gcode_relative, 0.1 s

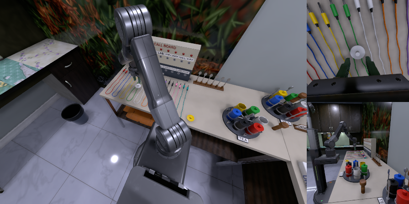R 456 397 79, 0 0 -100, -21 -98 0, 41. Base. Camera -102 29 699, 53 21 -82, 37 -93 0

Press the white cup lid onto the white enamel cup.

G91 G1 X0.1 Y-0.5 Z-7.8
